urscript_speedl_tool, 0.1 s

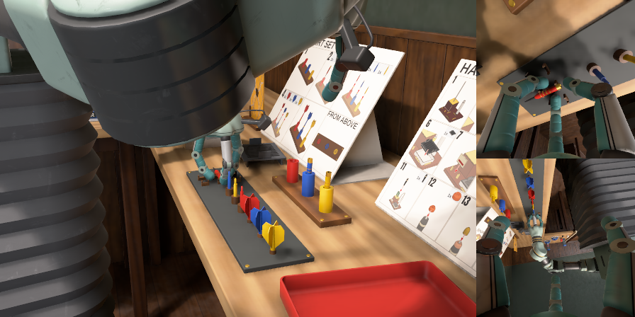R 41 76 585, -44 68 58, -86 -50 -6, 142, tips 0 -82 147, 71 41 147, -71 41 147. L -38 357 940, 0 100 2, 30 2 -95, 27, tips 0 22 147, 19 -11 146, -19 -11 147. Base. Camera 1164, 0 32 95, 100 1 0

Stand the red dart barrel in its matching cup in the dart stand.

speedl(in_tool([0.000, 0.000, 0.000, 0.00, 0.00, 0.00]), a=5) # right
rq_move(0) # right
set_thumb([0.000, 0.000, 0.000]) # right
set_index([0.000, 0.000, 0.000]) # right
set_middle([0.000, 0.000, 0.000]) # right
speedl(in_tool([0.000, 0.000, 0.000, 0.00, 0.00, 0.00]), a=5) # left
rq_move(215) # left
set_thumb([0.000, -0.040, 0.000]) # left
set_index([-0.031, 0.020, 0.000]) # left
set_middle([0.035, 0.024, 0.000]) # left
set_base([0.000, 0.000, 0.00])
